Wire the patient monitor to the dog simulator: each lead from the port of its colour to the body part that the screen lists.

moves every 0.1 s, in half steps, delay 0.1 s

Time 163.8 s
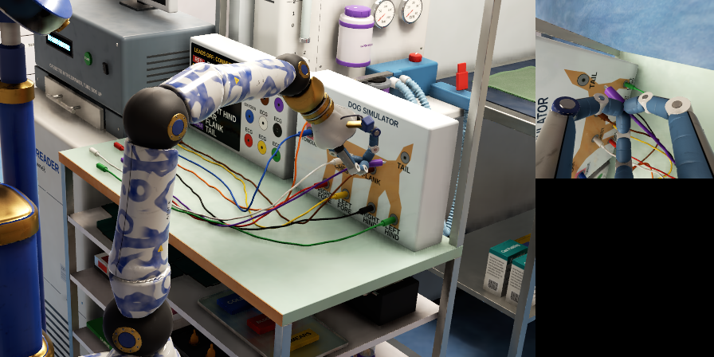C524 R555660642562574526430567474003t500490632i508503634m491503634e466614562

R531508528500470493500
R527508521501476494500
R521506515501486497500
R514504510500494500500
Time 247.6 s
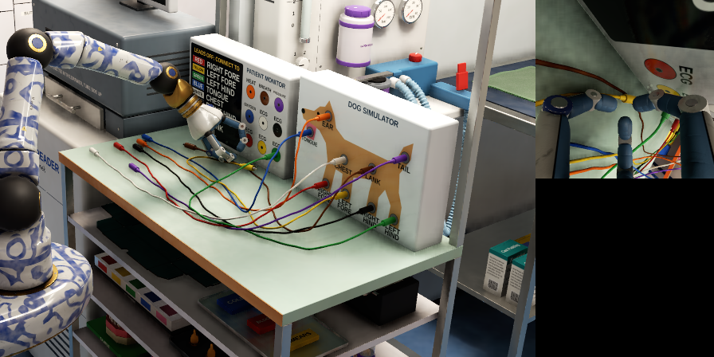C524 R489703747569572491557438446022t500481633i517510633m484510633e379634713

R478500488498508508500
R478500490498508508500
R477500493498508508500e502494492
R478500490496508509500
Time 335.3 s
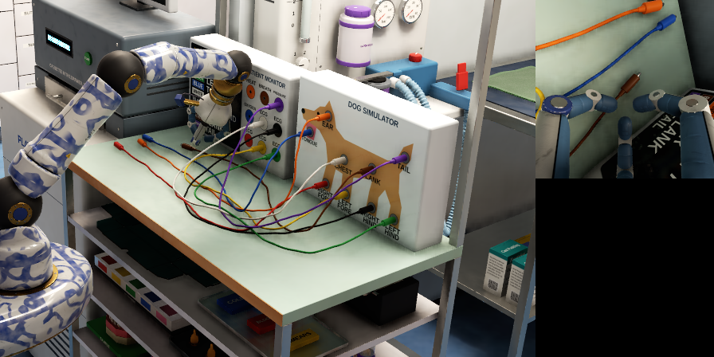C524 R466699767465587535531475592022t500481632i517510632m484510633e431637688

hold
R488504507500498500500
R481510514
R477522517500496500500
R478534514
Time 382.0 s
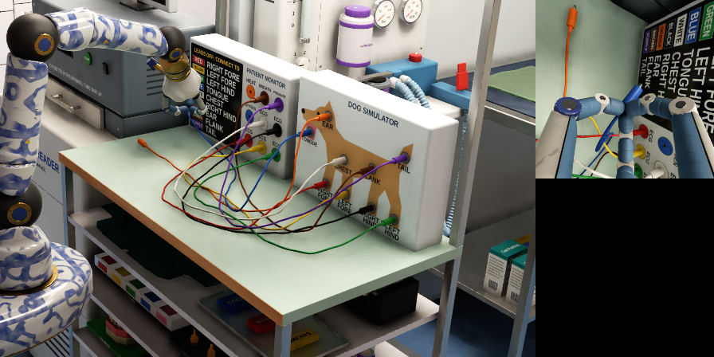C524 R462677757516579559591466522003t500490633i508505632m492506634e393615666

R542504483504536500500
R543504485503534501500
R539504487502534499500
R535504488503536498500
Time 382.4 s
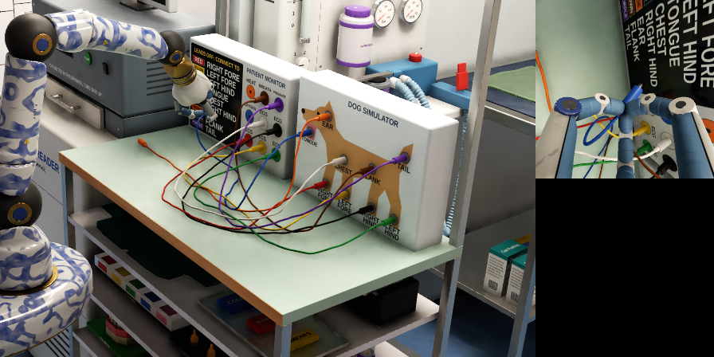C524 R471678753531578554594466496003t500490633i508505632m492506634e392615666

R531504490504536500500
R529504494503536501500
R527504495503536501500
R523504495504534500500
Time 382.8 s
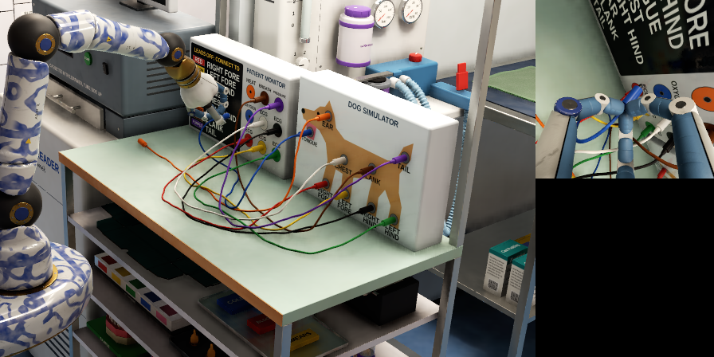C524 R479679751545577546589466469003t500490633i508505632m492506634e393615668

R518502498503530498500
R516500499502524499500
R513502499502516499500
R510502496500508500500
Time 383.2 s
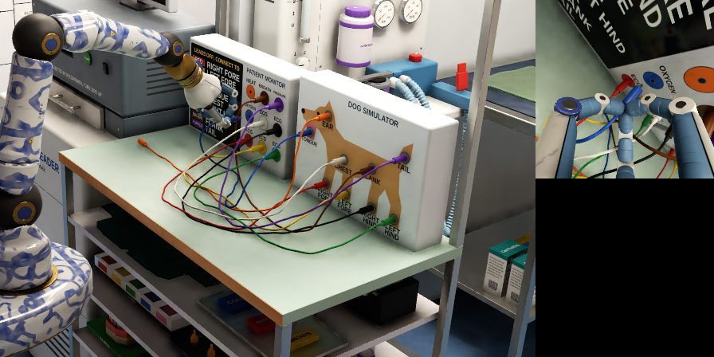C524 R484680750554576536580467450003t500490633i508505632m492506634e395616670

R503500498
hold
hold
R504498502503498498500
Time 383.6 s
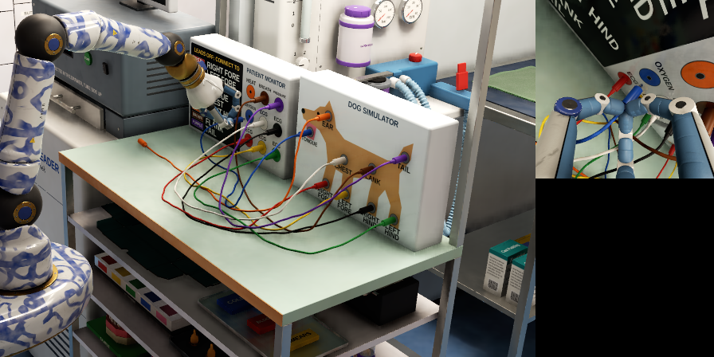C524 R486680750556576534578467447003t500490633i508505632m492506634e396616671

R509498504504498495500
R510498505504498495500
R510498508504496495500
R509498506
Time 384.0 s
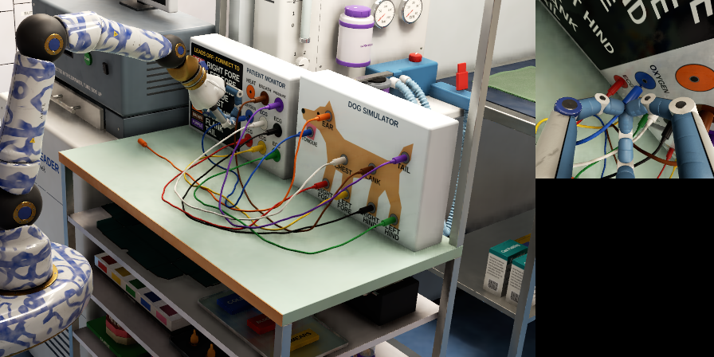C524 R487679751557573537578466447003t500490633i508505632m492506634e396616671

R508500505
R508500505
R507500503
R507500503
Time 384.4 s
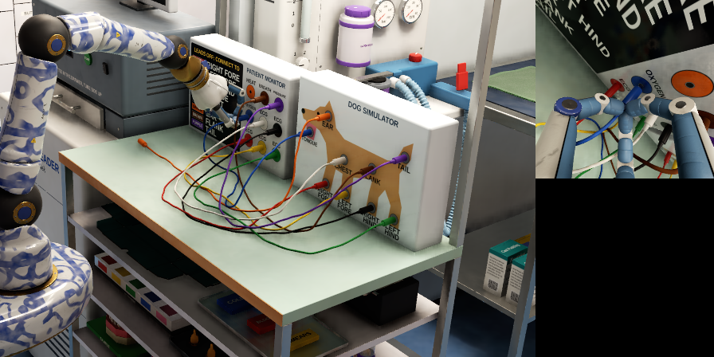C524 R489679752558572538578466448004t500490633i508505631m492506634e397616672

R507500503
R507502503
R506504506
R504502507
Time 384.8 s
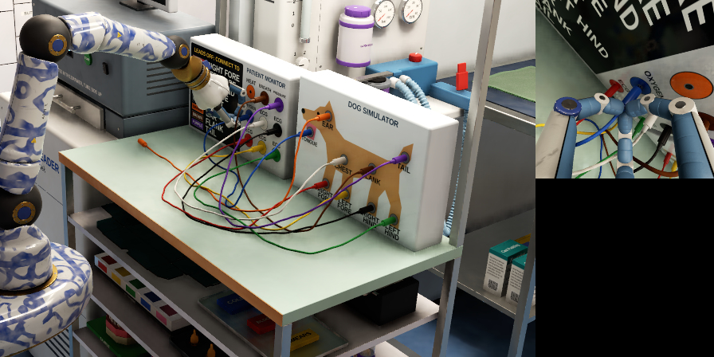C524 R489679752558572538578466448004t500490633i508505631m492505634e398616672

R504496507
R508498505
hold
R508502502
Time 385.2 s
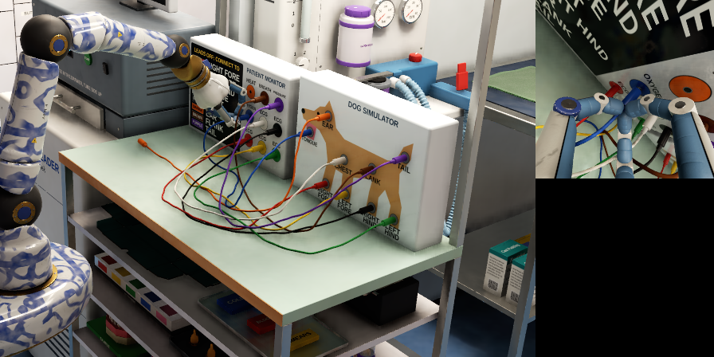C524 R489679753558572538578466448004t500490633i507505631m491505634e398617673

hold
hold
R503500501m503499499
R500500500t500501499i502501502m502499499
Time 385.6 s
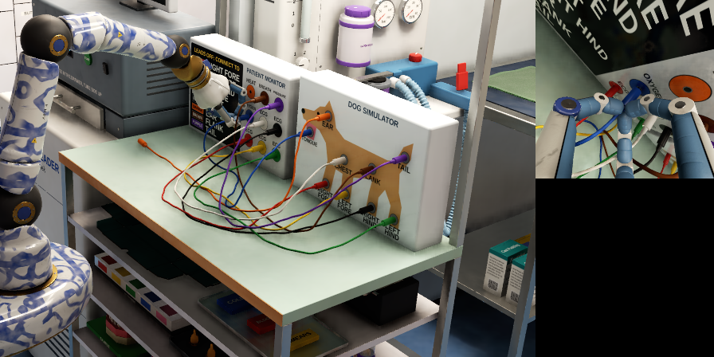C524 R490679753558572539578466448004t500490633i507505631m491505634e398617673

R499502498502500496500t500499499i503501502m500500499
R500504500506496491500t500498499m498501499
R500506500509494485500i503501502
R499506498513492480500i503501501m498501499
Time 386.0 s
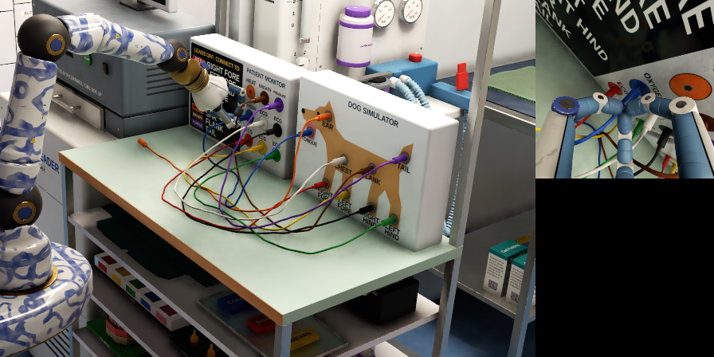C524 R490679753559569541577464448006t500488633i509505632m491505633e397616672

R497506499513492483500i501501500
R497504499508494490500
R498504501504496495500
hold
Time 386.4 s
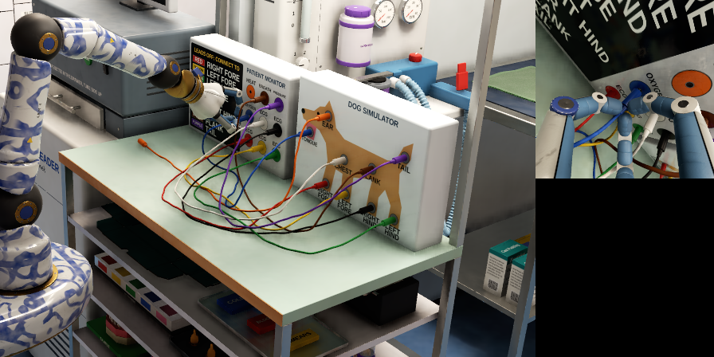C524 R490680753565558550576459449009t500488632i511506632m489506632e394615670

hold
Rt500503500i498498500m502499500
Rt500505500i496497500m504498500
Ri500499500
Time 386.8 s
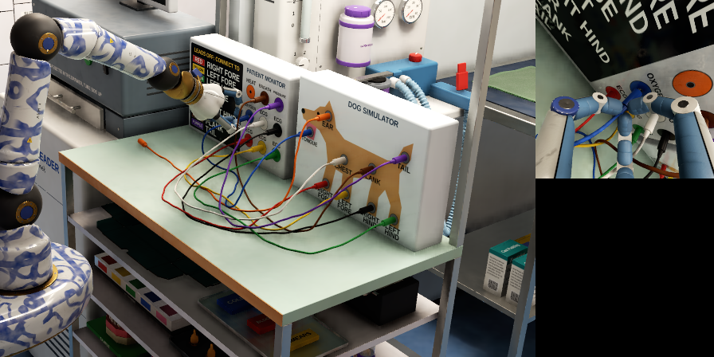C524 R489681753565557550576459449007t500489633i510506633m490506632e394615670

Rt500500499i499500500m500499500
Rt500505497i494496496m506496496
Rt500508494i490494493m510494492
Rt500508495m509495493
R500500500t500509494i490494493m511494492
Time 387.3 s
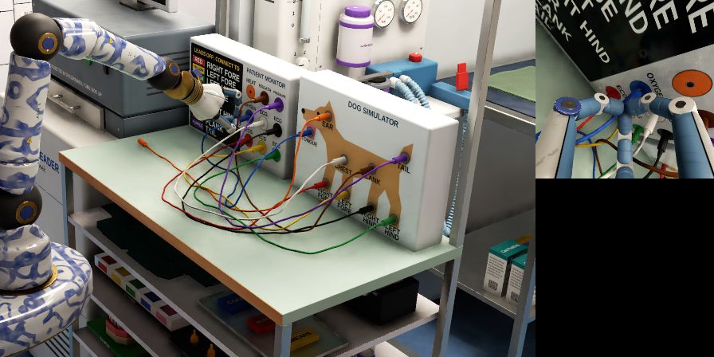C524 R489680753565557550575459449005t500490633i508505632m490506633e394615670

Rt500507496i495497497m509494494
Rt500508494i494496495m510493492
hold
Rt500508494
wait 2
R503496501
R504494502
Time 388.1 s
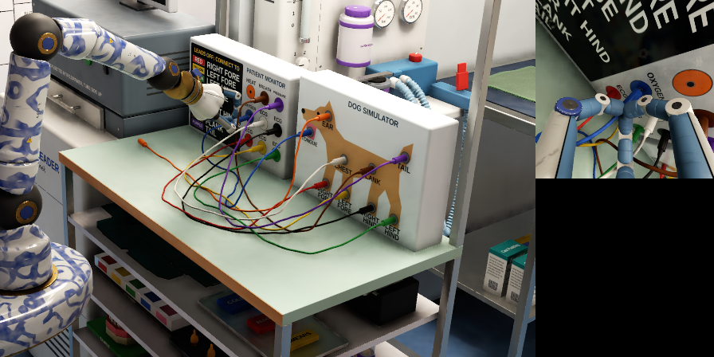C524 R489680753565557550576459449001t500491633i505503630m491506633e394615670

R506492501t500509494i492495494m512492491
R507494503t500510493i491495493m513492490
R508498505t500511492i490494492m514491488
R510500508
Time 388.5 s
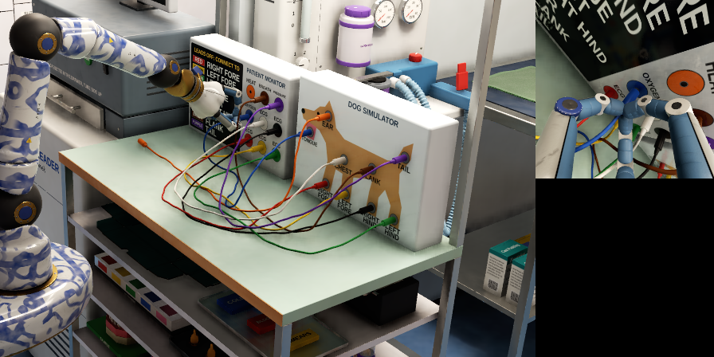C524 R490679753565557550576459449001t500491633i504503630m491506633e394615669

R511502510
R513502509
hold
hold
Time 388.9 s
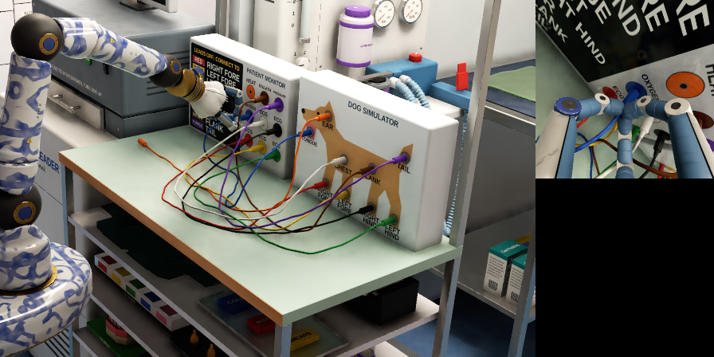C524 R490679753565557550576459449001t500490633i504503629m490506633e394616670

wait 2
R502500503t500510493i493495494m513492490
R501500502t500508494i495496496m511494492
R499500498t500507496i497497498m509495494
R495500496t500506496i498498499m507496495
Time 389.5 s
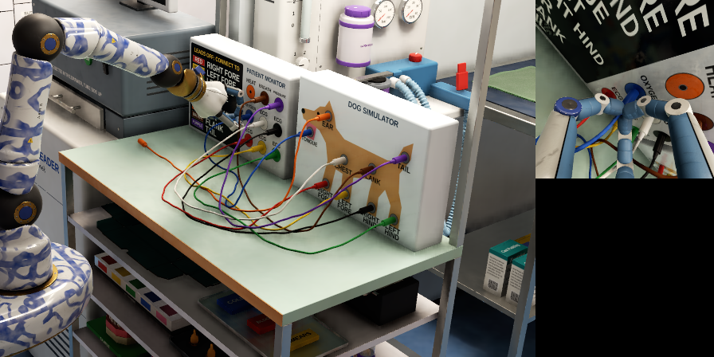C524 R491679753565557550576459449001t500491633i504503630m491506633e395616670

Rt500505497i500499500m505496496
Rt500504498i500499500m504497497
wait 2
Rt500502498i501500500m503497497
Rt500497498i505502501m499499498
Rt500492499i510505501m494502499
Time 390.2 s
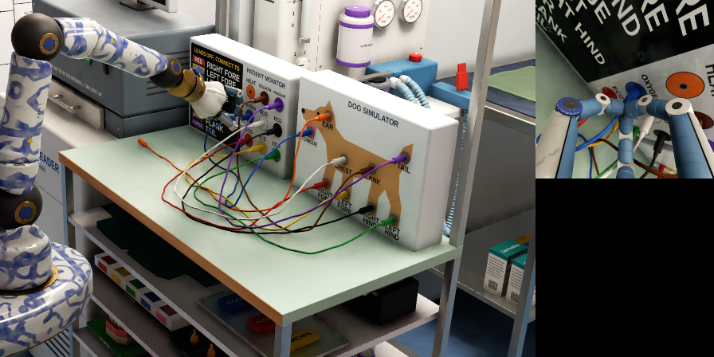C524 R490679753565557550576459449002t500491634i505504631m491507634e394615670

Rt500490500i510505502m492503500
Rt500492500i508504501m493503500
Rt500496500
Rt500499500
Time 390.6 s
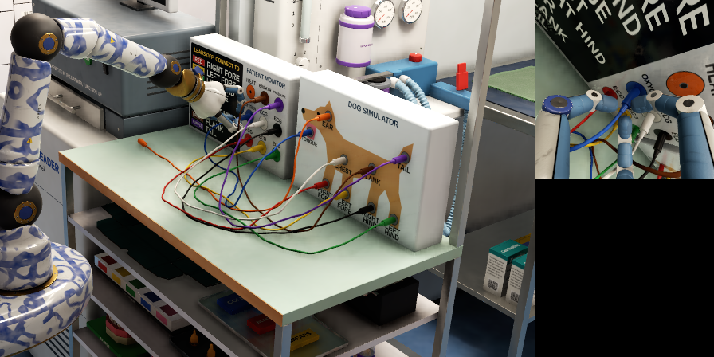C524 R490679753565557550576459449020t500481633i515509633m485509632e394615670

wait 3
R499500498m499501501
R494498494
R487494491
R485492491
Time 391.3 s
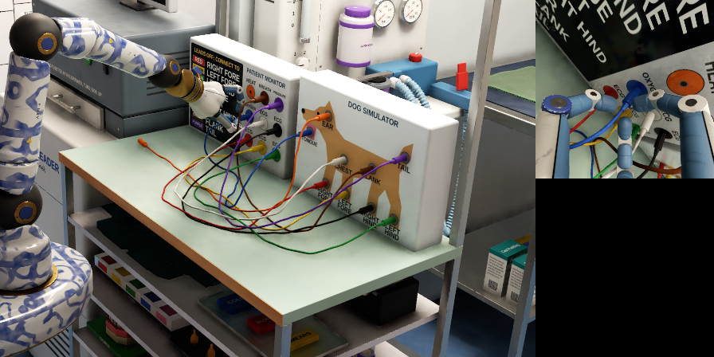C524 R489679752565557550576459449023t500481633i517509633m483510633e393615669

R481490488498494501500
R475490487494484501500m501500500
R470490486491478501500
R463492490489472502500
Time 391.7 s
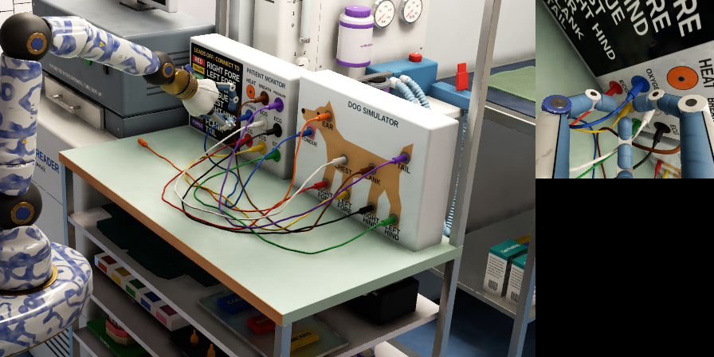C524 R484677750561559553579458456023t500481633i517509633m483510633e390614665

R455492495489466502500
R449494501489464502500
R447498505489464502500
R445502511489464502500
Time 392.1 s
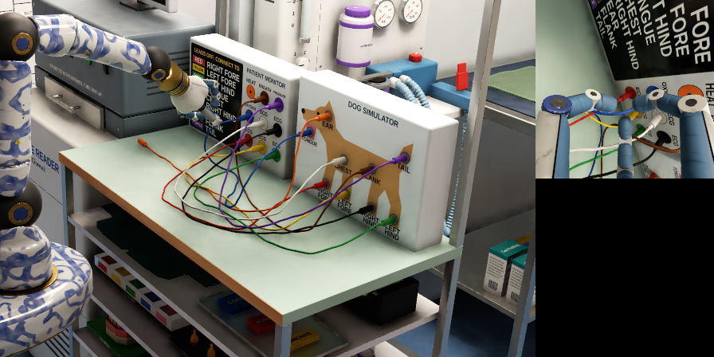C524 R473676749546564562588456481022t500481633i517509633m484510633e385614662

R447506514490466504500
R447510517489466505500
R449512520488464503500
R450514522489464502500
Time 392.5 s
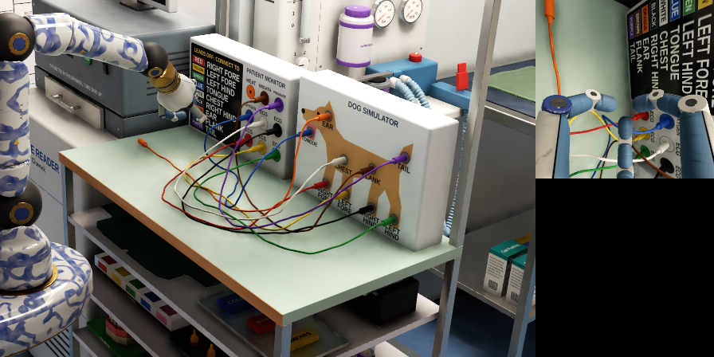C524 R460678753527570566590457508022t500481633i517509633m484510633e383614661

R454516524489466502500
R455520526489466502500
R455524526490466504500
R456524528490466504500
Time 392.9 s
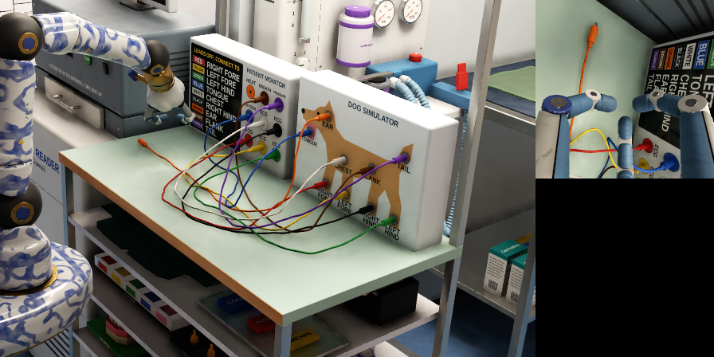C524 R449682758509576565584460535022t500481633i517509633m484510633e386614663

R460526527489466502500
R462530526489466502500
R467532526489466502500
R473530524489466502500
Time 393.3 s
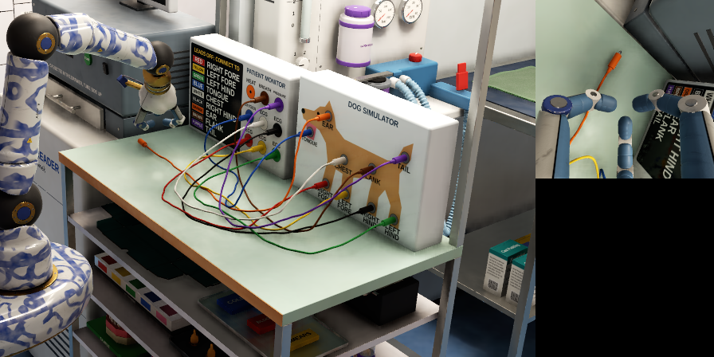C524 R440688764492581558573465559022t500481633i517509633m484510633e392615668

R475530520489466502500
R480528517489466502500
R488526515489468502500
R493522511492474503500
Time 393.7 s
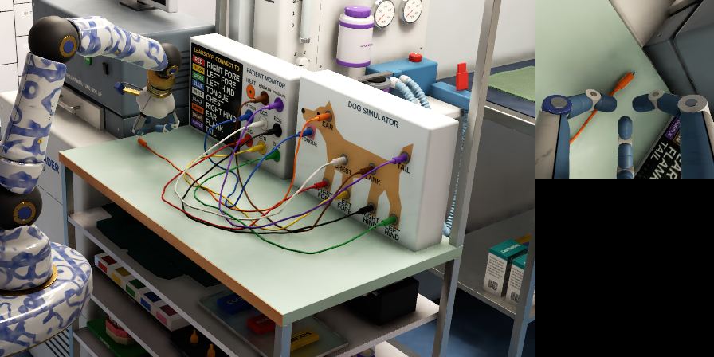C524 R435695768477585547555471578022t500481633i517509633m484510633e401618676

R494518509494482501500
R496514505496490500500
R497510502
hold
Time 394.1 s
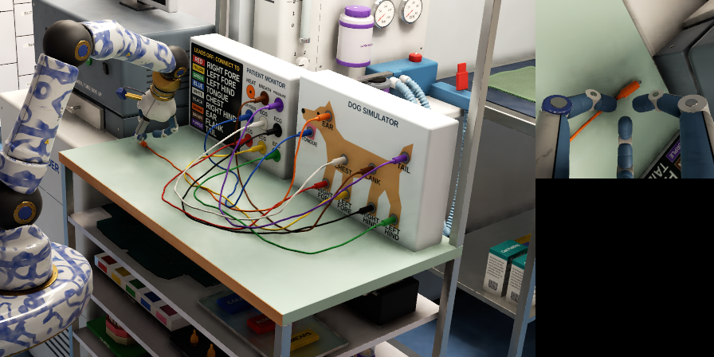C524 R433699769471587540545475586022t500481633i517509633m484510633e406621681

R500500500
hold
hold
R494504509500498500500
R489512516
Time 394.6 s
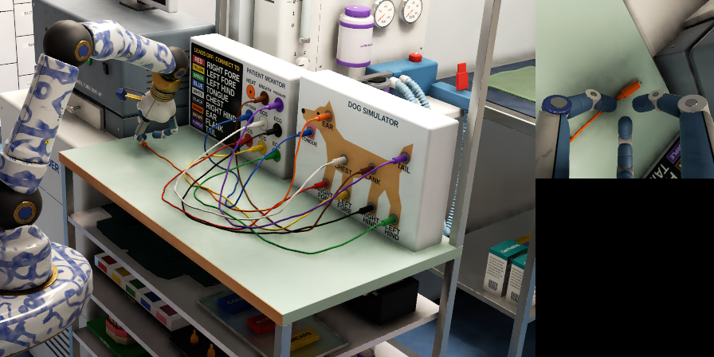C524 R433699770471587540545475586022t500481633i517509633m484510633e406621681

R488526519500498500500
R488536515503496501500
R494534509
R497526502500498500500
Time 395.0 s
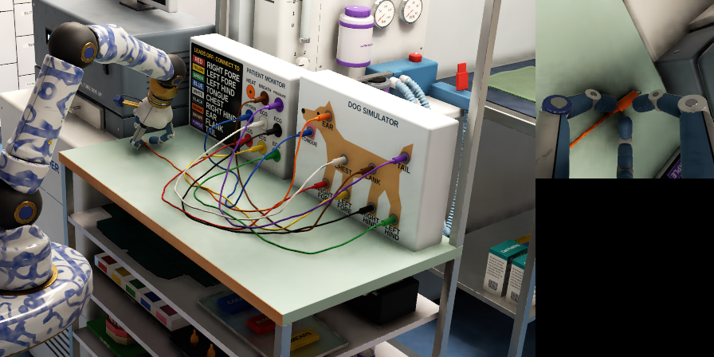C524 R431706773470586540543475587022t500481633i517509633m484510633e408623684

R498512501
R500506500t500502500i497499500m502498500
Rt500504500i496498500m503497500
Rm503497500
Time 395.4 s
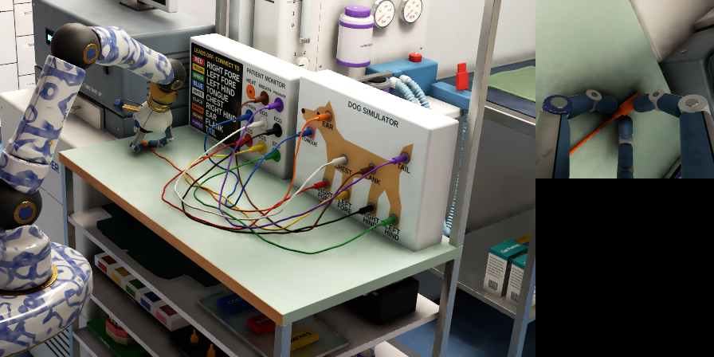C524 R430707773470586540543475587020t500482632i517509632m486510632e409623685

R502506499t500504500m504497500
Rt500504500i496498500m504497500
R502508499t500504501i495498500m499500500
R502508499t500502498i494498497m505497496
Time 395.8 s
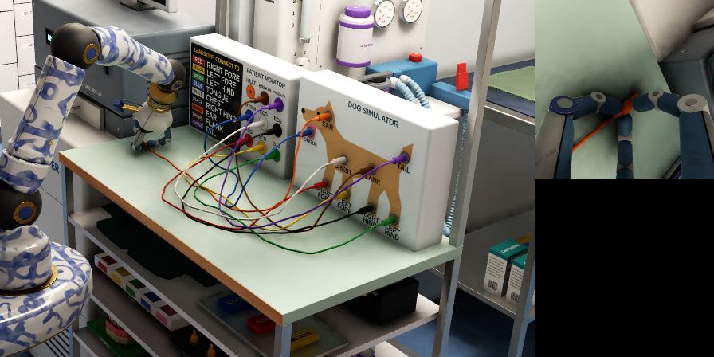C524 R431707773469586540543474587015t500487632i517509633m488507633e409623685

R502508499t500501498
Rt500502498i493496497m506496497
R502504499t500503498
R502502499t500504498m505496497
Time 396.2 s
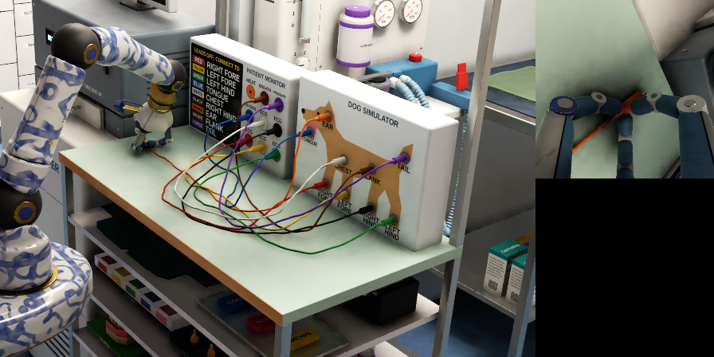C524 R431708773470586540543474587011t500487632i514508630m490507632e409623685

R500500500t500505497m506496496
R498496501m506495495
R498492501i495498498m507495495
R500486500t500505497i494497498m508495494
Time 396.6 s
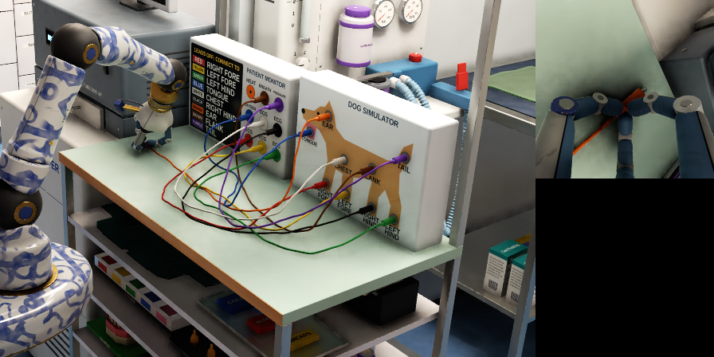C524 R431707773470586540543475587007t500489631i511506629m491506632e409623685

R500480500t500506497i494497497m508495494
R500478500t500506496i495497498m509494493
R500478500t500507496i496498498m510493493
R500480500t500507496i495498498m510492492
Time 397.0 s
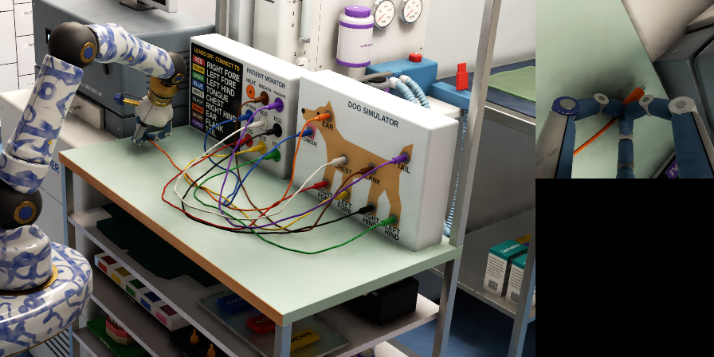C524 R431703773470586540543475587002t500490631i506503627m492506631e408622684

R500488500t500508495i495497497m511492491
Rt500509494i494497496m512491490
Rt500508495i495498497m511492491
Rt500506496i497499499m509493493
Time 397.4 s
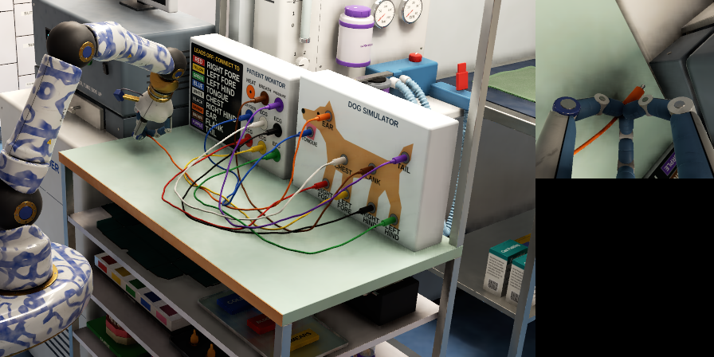C524 R431701773470586540543475587001t500491631i506503628m493506632e407622684

Rt500505498i499500501m507494495
R500494500500504500500t500504498i500500501m506494496
R502486499502512499500t500503498i501501501m505495496
R501476497504522500500t500503499i501501502m504495497
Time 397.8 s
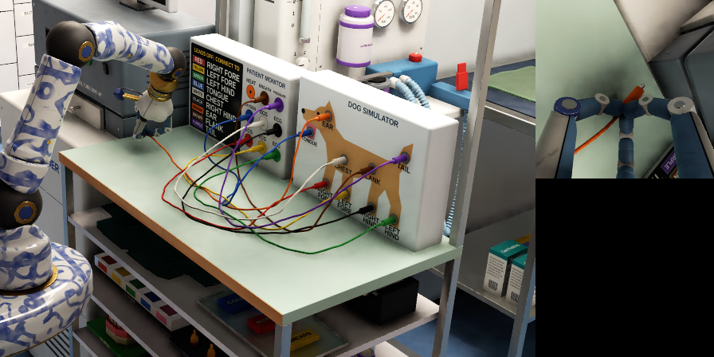C524 R431700773471586541545475586002t500491632i507503629m493506633e407622683

R501470497504528500500t500502499i502501502m503496498
R502462496504532500500
R507456496504536500500
R514450492504536500500i501501501
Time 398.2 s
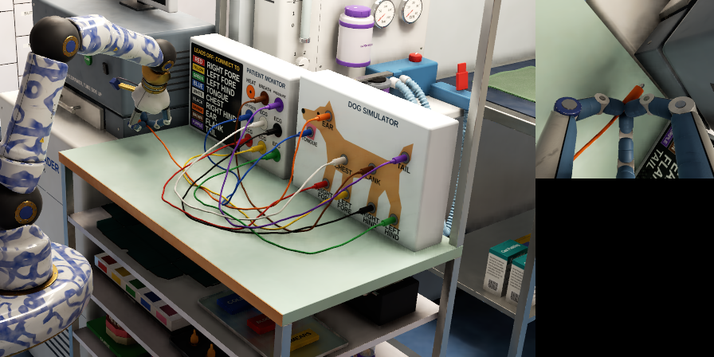C524 R432693773481585549563472573003t500490633i508504630m493506634e401618678

R519446488503536498500m502497498
R525446484503536498500t500502499i501501502
R532446480504534500500
R538450478504534500500i502501502
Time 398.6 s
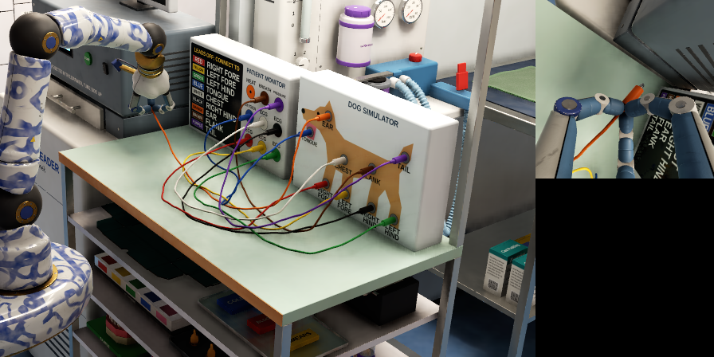C524 R437681770496583555580469552003t500490633i508504631m493506634e393616671

R543454478504536500500
R546460476504536500500
R551464473505536497500
R554470473505536497500
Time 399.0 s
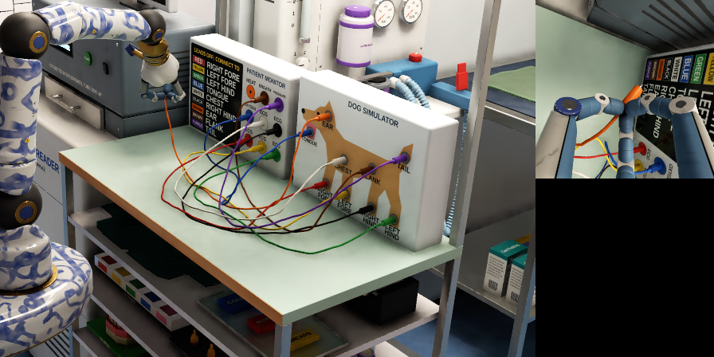C524 R447671764512581557591468527004t500490633i509505631m493506634e389614667

R554474473504536500500
R557480474504536500500
R560484475503534498500
R560488475503534498500
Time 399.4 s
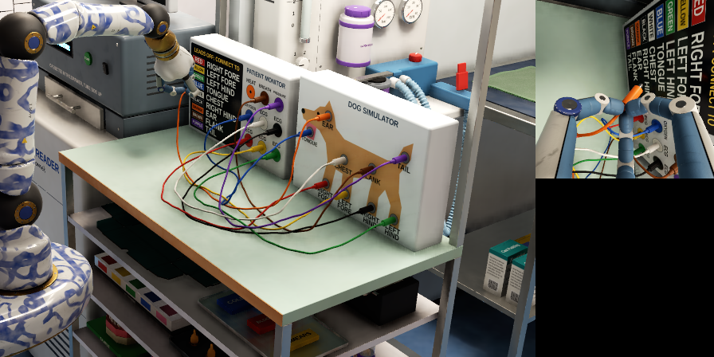C524 R460666758528579555594467500004t500490633i509505631m493506634e388614665

R561492476503536498500i501501501
R557496478503536498500
R555498482503536498500
R550500485506536499500
